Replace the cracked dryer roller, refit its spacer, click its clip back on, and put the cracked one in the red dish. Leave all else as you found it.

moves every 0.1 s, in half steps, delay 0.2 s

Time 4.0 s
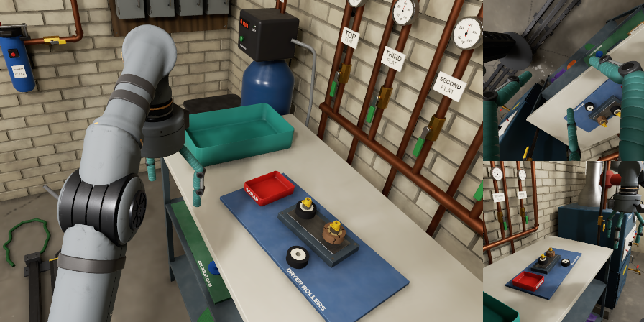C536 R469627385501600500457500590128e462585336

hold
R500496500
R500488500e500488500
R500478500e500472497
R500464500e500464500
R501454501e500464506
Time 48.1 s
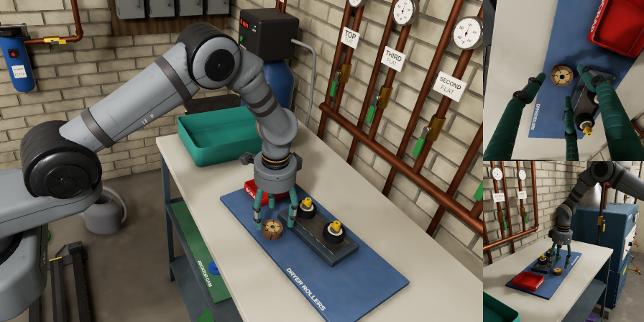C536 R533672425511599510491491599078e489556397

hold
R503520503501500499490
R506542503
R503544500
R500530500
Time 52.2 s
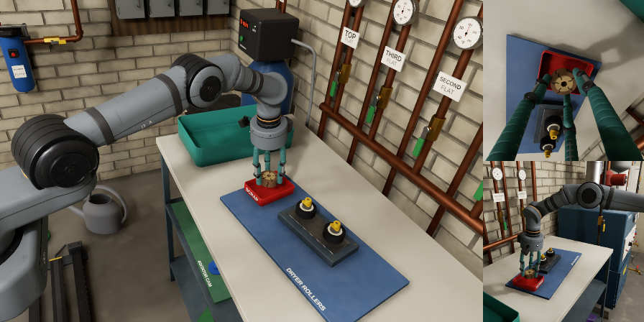C536 R531669466512599511493490599055e482578420

R503522506
R503538506
R503548503
R503538500
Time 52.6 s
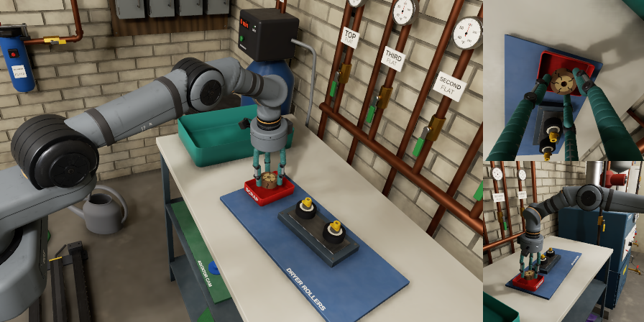C536 R531672467512599511493490599055e482581420

R501522499
R500508500
hold
hold
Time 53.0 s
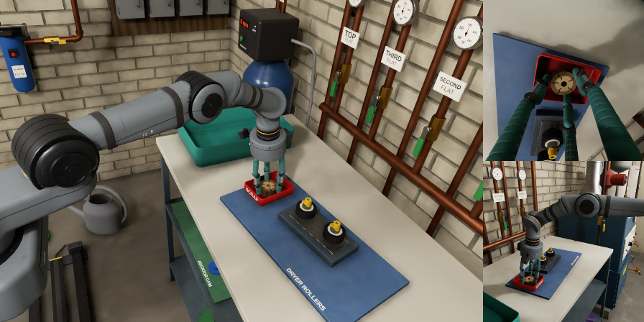C536 R532680467512599511493490599055e483587421

R500502500499500501510
R500502500500500500507
hold
hold
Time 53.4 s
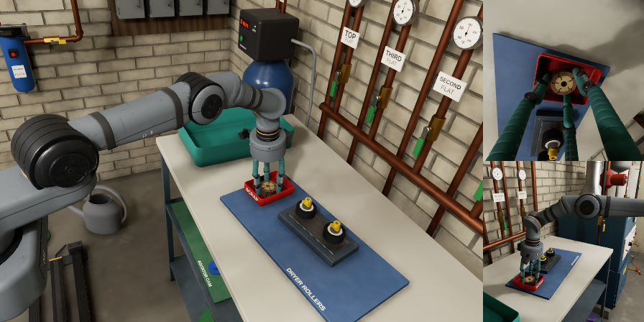C536 R532680467511599510493490599057e483588421

R500490500
R501476501
R499456499499500501538
R490440493497500503500
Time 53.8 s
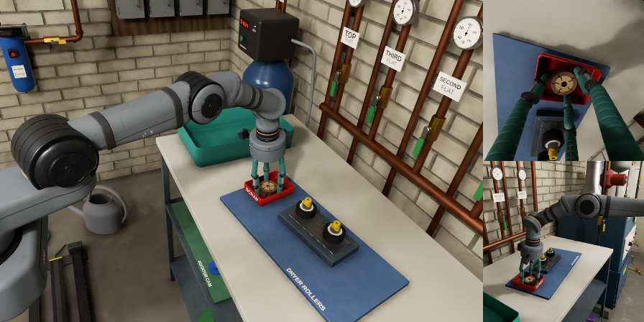C536 R532679467512599511493490599062e483587421

R478430479496500504500
R460430466496500507500
R446434454494500508500
R440440447491500508500
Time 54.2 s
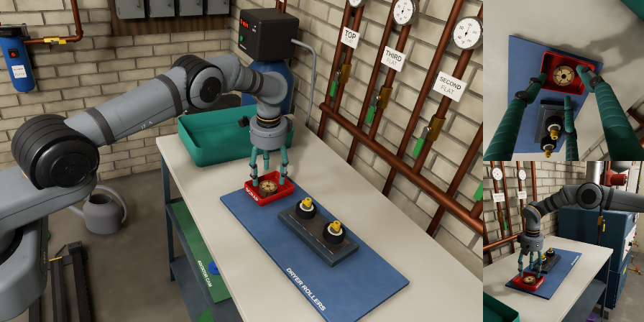C536 R530667465511599509493491599078e482575420

R437446444491500508500
R434452444491500511500
R437460444491500511500
R441472446491502508500
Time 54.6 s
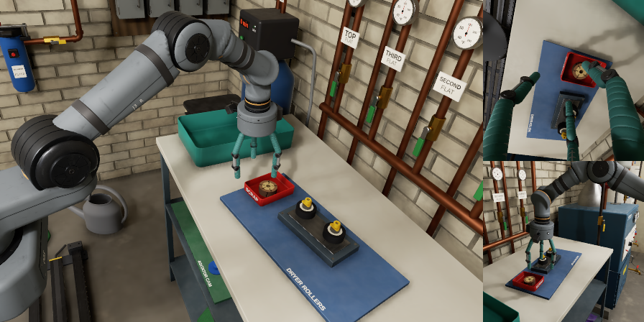C536 R516653453505600505493496600100e474551412

R452488457494502505500
R468504475
R485510487
hold
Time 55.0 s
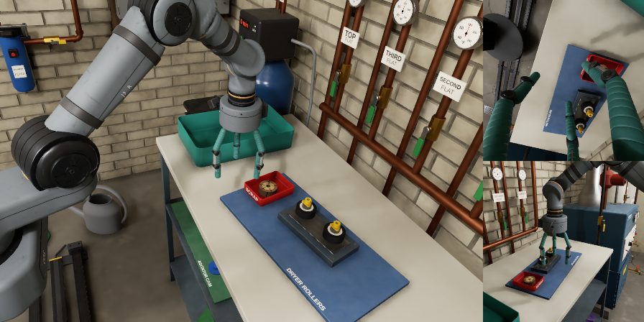C536 R504648443501600501494499600100e469542407

hold
hold
hold
hold
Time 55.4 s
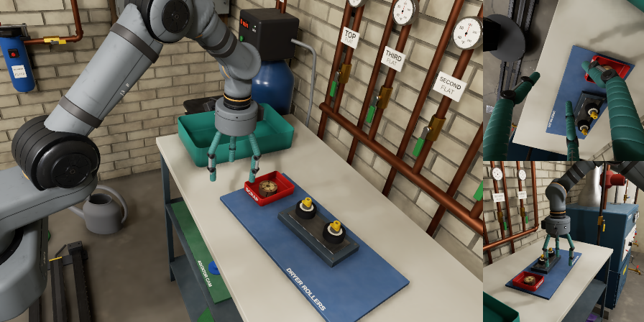C536 R503649442500600500494500600100e469542407

hold
hold
hold
hold
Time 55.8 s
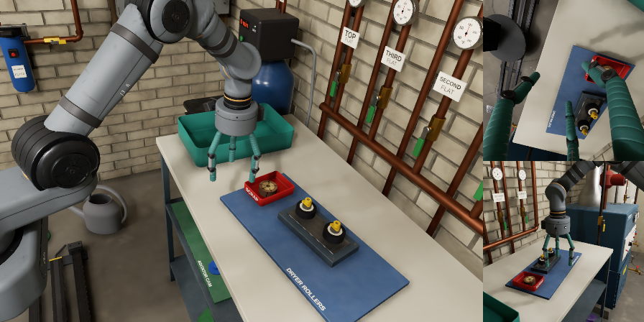C536 R503649442500600500494500600100e469542407

hold
hold
hold
hold
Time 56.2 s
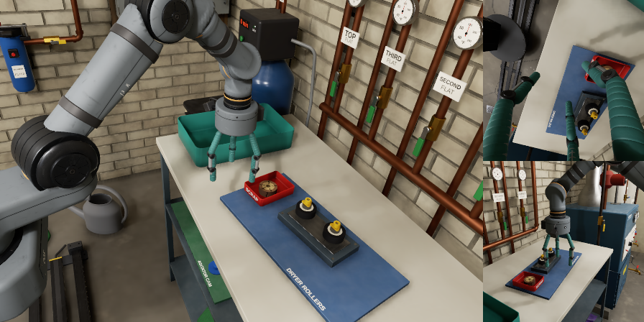C536 R503649442500600500494500600100e469542407

done
